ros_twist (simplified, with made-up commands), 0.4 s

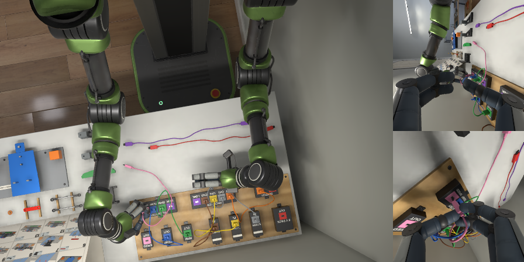R 595 -206 58, -17 60 -78, -84 32 43, 0, tips 0 -7 129, 12 10 131, -12 0 128. L 518 -35 154, -8 -96 -28, 10 27 -96, 14, tips 0 16 129, 12 -15 130, -12 -15 130. Base. Camera 461 -22 1401, -7 2 -100, 18 98 0

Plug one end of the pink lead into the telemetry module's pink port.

right_twist: {linear: {x: -0.005, y: -0.003, z: -0.009}, angular: {x: 0.03, y: -0.07, z: -0.04}}
right_gripper: {position: 0.000}
right_thumb: {thumb_x: 0.000, thumb_y: 0.000, thumb_z: 0.000}
right_index: {index_x: 0.000, index_y: 0.000, index_z: 0.000}
right_middle: {middle_x: 0.000, middle_y: 0.000, middle_z: 0.000}
left_twist: {linear: {x: 0.000, y: 0.000, z: 0.000}, angular: {x: 0.00, y: 0.00, z: 0.00}}
left_gripper: {position: 0.014}
left_thumb: {thumb_x: 0.000, thumb_y: 0.000, thumb_z: 0.000}
left_index: {index_x: 0.000, index_y: 0.000, index_z: 0.000}
left_middle: {middle_x: 0.000, middle_y: 0.000, middle_z: 0.000}
cmd_vel: {linear: {x: 0.000, y: 0.000}, angular: {z: 0.000}}
